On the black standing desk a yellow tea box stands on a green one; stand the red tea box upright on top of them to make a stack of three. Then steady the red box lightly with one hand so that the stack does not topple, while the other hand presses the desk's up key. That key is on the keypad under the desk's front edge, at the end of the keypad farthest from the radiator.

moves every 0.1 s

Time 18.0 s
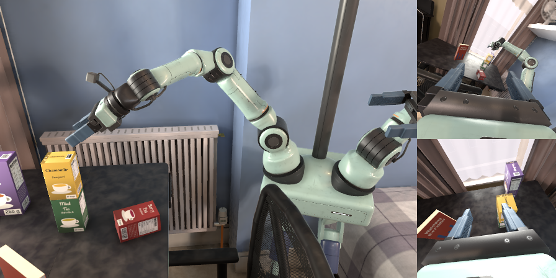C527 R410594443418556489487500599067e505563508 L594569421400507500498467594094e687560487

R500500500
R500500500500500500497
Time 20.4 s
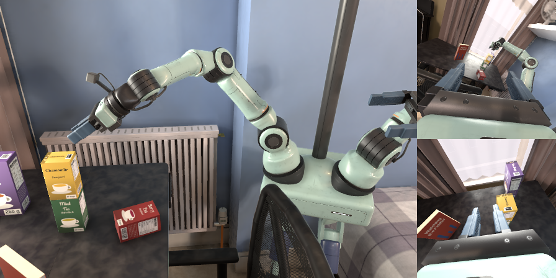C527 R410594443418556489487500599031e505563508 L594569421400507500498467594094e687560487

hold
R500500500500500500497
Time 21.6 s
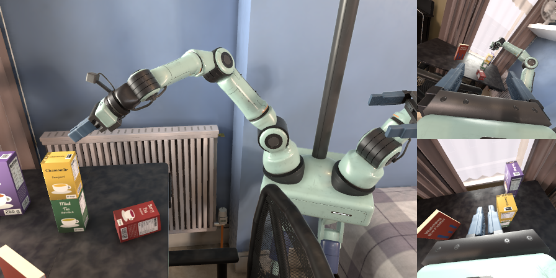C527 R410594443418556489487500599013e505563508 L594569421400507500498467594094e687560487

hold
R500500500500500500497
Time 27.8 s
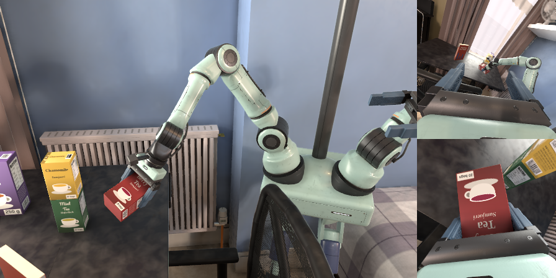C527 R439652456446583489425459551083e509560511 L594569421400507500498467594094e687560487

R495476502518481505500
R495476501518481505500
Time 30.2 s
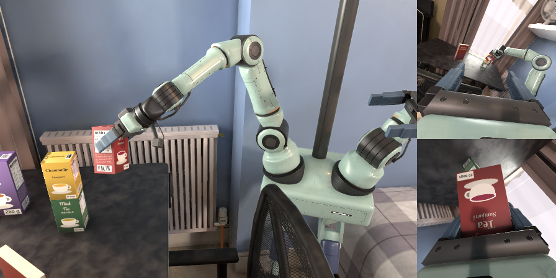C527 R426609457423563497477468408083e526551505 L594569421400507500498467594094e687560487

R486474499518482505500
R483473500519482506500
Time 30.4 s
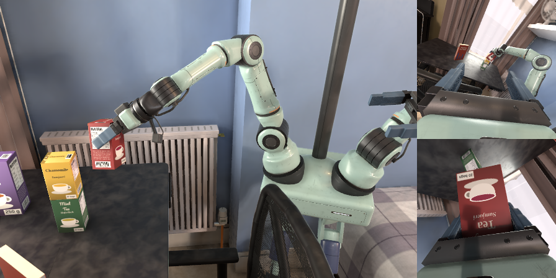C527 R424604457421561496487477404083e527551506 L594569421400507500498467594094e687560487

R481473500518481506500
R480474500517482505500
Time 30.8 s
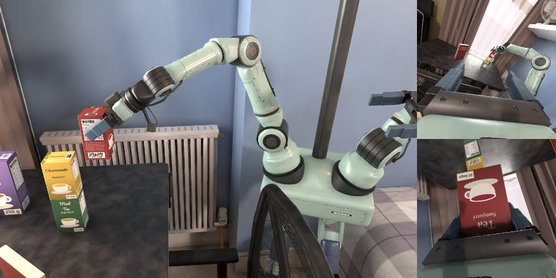C527 R417597457419558492506495400083e525552506 L594569421400507500498467594094e687560487

R486489500507493502500
R492494500504496502500
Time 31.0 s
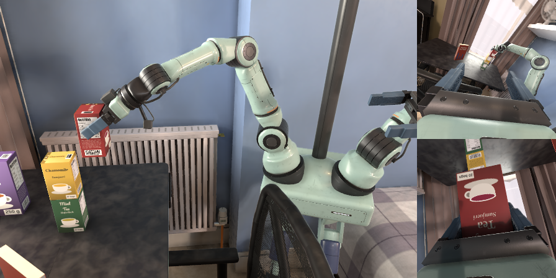C527 R415595457419558491510499401083e523552507 L593569421400507500498467594094e687560487

R496496500502498501500
hold
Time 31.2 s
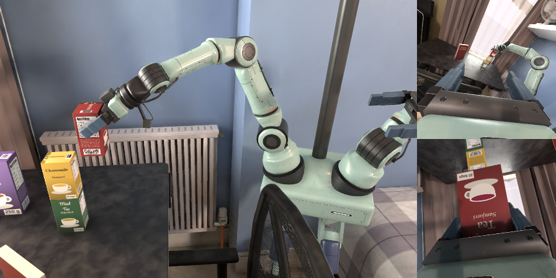C527 R415594457419557491511500401083e522553507 L594569421400507500498467594094e687560487

hold
R500500500
hold
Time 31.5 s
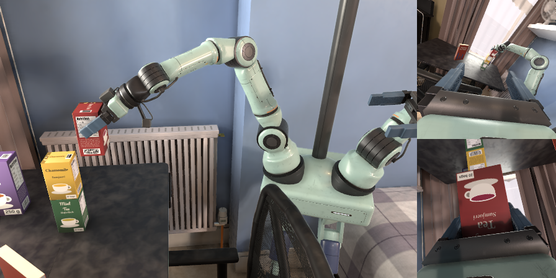C527 R414594457419557491511500401083e522553507 L594569421400507500498467594094e687560487

R499500500 L499501501500500500460
R491500500 L492504504502502499460
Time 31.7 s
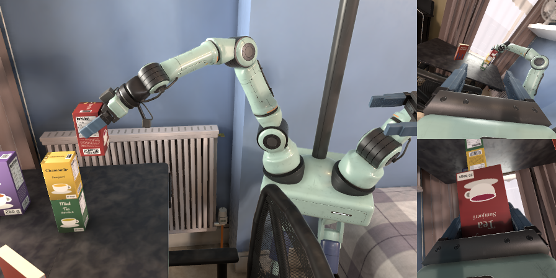C527 R414594457419557491511500401083e522553507 L594569421400507500498467594082e687560487

R480500499 L482507508504505498460
R463500499e457524510 L467513515506509496460
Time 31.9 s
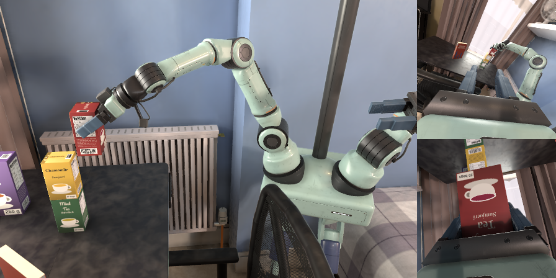C527 R411594457419557491511500401083e520554508 L591570423400508503500465594027e686560486

R449500499 L454518522509512494460
R439502501 L445523529510515492485
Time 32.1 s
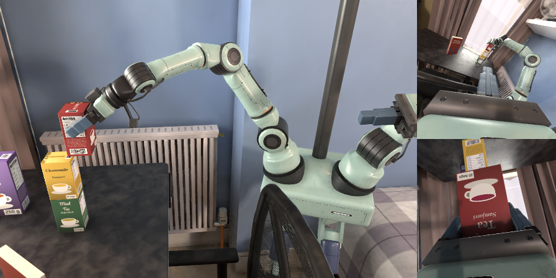C527 R403594457419558491511500401083e511559509 L583573426401511510505461592000e683558483

R438505502 L440525533511516491500
R450513502 L439527536512515490500
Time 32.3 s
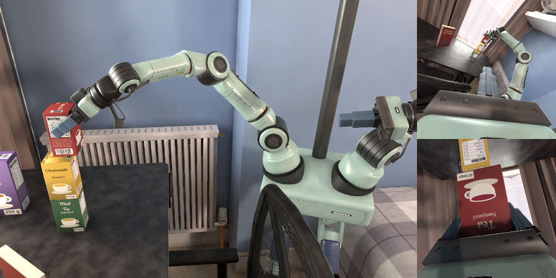C527 R393595457419558491511500401083e501566510 L574577431403515520511455588000e678555478

R466517501 L439528538512515490500
R482518500 L441529539511514490500
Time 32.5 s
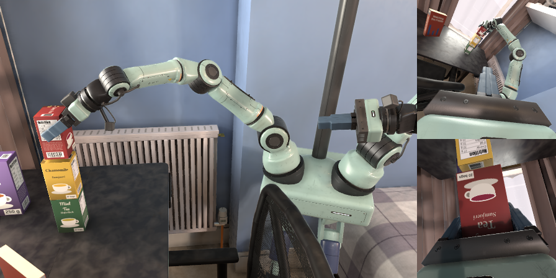C527 R388598457419558491511500401083e496573508 L564581437406519529515448584000e672553474

R492515500500500501506 L442529540511513490500
R497511501 L443529540510511490500
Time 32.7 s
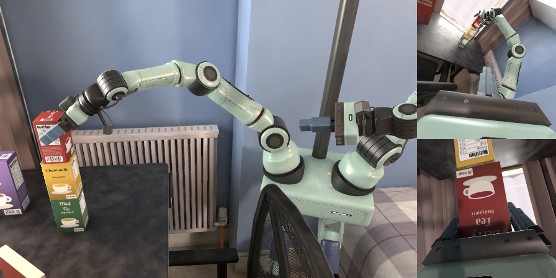C527 R387600457419557491511500401089e494574508 L555586443410522537518442580000e664551469

R499506500 L443529541510510490500
L444530542509509490500
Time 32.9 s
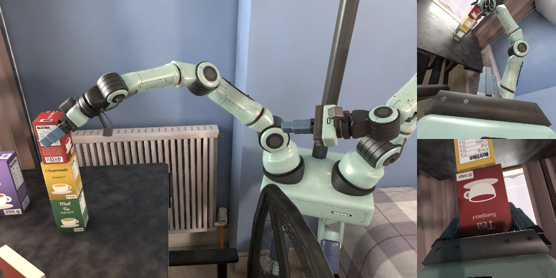C527 R386601457418557491511500401089e494574508 L546591450413525543519437576000e657550466

L445531543508509490500
L446532543507508490500
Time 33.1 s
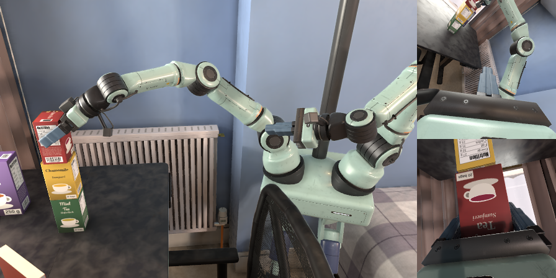C527 R386601457418557491511500401089e494574508 L537595457417528548519433572000e648550463

L446532543507507490500
L447533543507505491500e441504494
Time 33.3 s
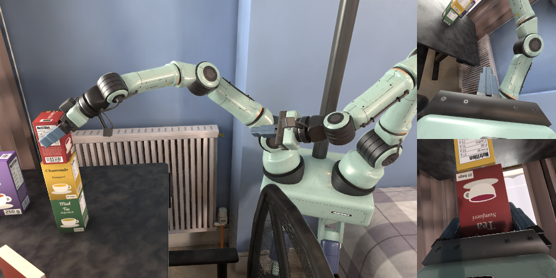C527 R386601457418557491511500401089e494574508 L528600463421530553518429568000e639550460

L448534543506504491500
L449536544506503492500
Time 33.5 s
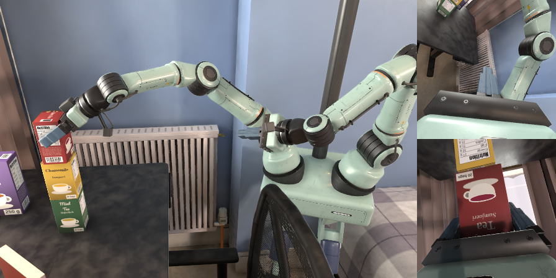C527 R386601457418557491511500401089e494574508 L520606470423532555516426565000e630551460

L451537544506503492500
L452539543506502493500
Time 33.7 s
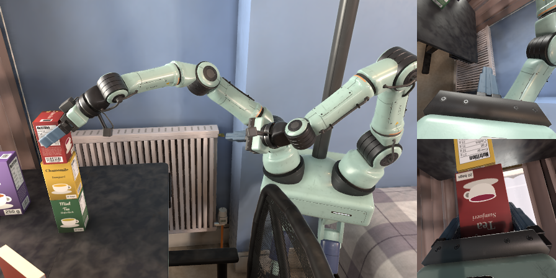C527 R386601457418557491511500401089e494574508 L512612477426534558514423563000e620553460

L453540543505501493500
L454542542505500493500
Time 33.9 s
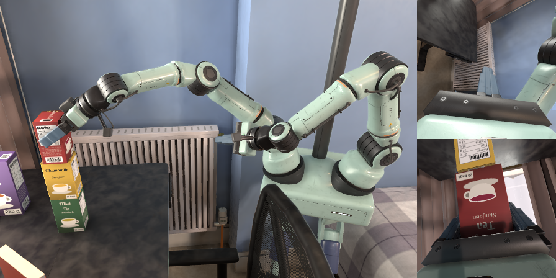C527 R386601457418557491511500401089e494574508 L505618484428535559511421560000e611556460

L456544542504500493500
L458547541504500494500e446528512
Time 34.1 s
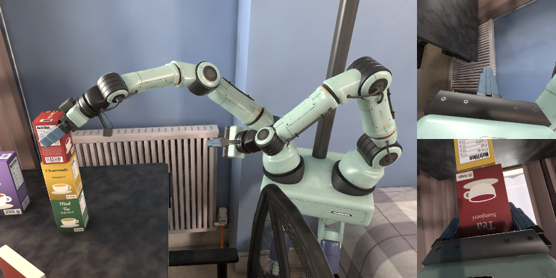C527 R386601457418557491511500401089e494574508 L499623489429536560509419559000e602559461

L460550539504499494500
L463553538504499495500
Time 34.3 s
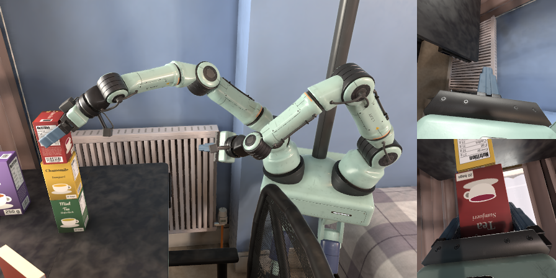C527 R386601457418557491511500401089e494574508 L492633497430537561506418556000e594564463

L465556535503498495500
L468559533503497495500
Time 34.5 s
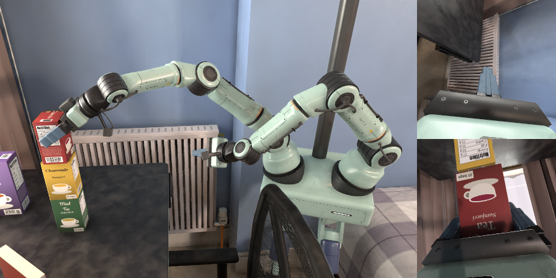C527 R386601457418557491511500401089e494574508 L486642503431538562503416555000e586570465

L472562531502497495500e457543514
L476566528502497496500e460546515
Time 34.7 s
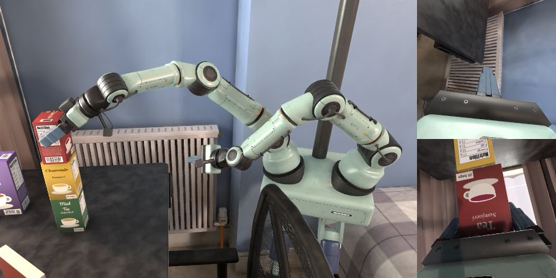C527 R386601457418557491511500401089e494574508 L482649507431539561500416554000e579577467

L480568526501497497500e463548515
L484570523501497497500e467551514
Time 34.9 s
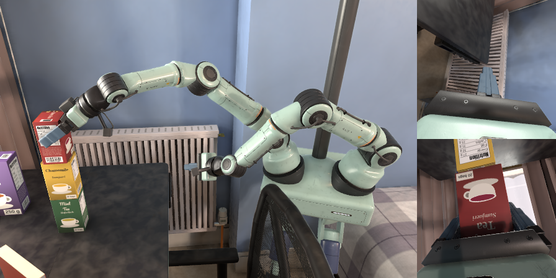C527 R386601457418557491511500401089e494574508 L478662512431540560497415553000e573584469

L487571519500497498500e471552514
L492570516499497498500e475551513
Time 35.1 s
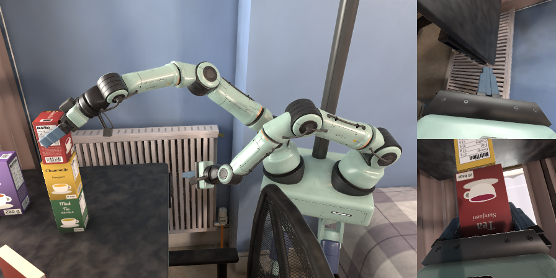C527 R386601457418557491511500401089e494574508 L476674515431541560495415553000e568592471

L496566513498498499500e479548512
L499555509498498500500e485539510
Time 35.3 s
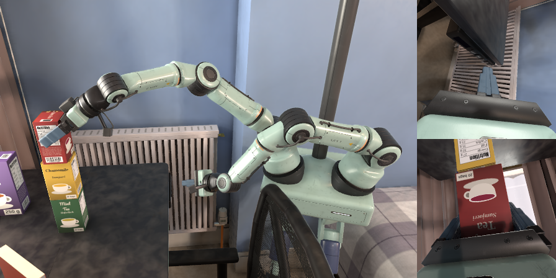C527 R386601457418557491511500401089e494575508 L476684518430542558494416553000e564600473

L501543506
L501529503
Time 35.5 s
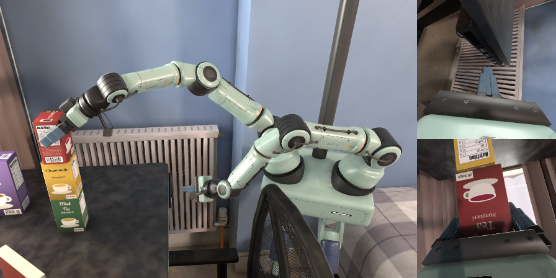C527 R386601457418557491511500401089e494574508 L476691518430542558494416554000e562606475

L501519502499499500500
hold
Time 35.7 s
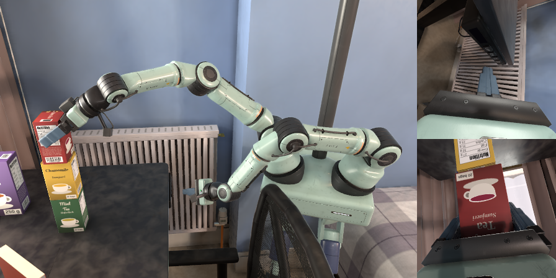C527 R386601457418557491511500401089e494574508 L476694519430542557494416554000e561609475

hold
hold
hold
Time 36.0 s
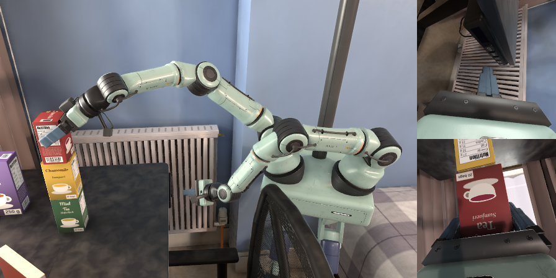C527 R386601457418557491511500401089e494574508 L476694519429542557494416555000e561609475

R500500500500500500497 L492501499
L485502497
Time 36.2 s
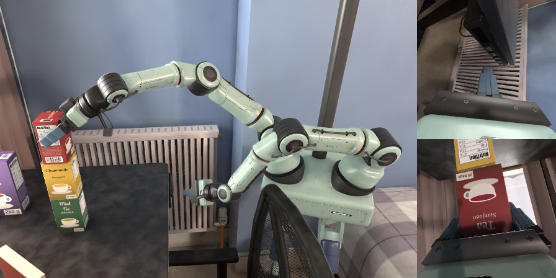C527 R386601457418557491511500401089e494574508 L476694519429542557494416555000e561609475

R500500500500500500496 L480502496
L480502496500501500500
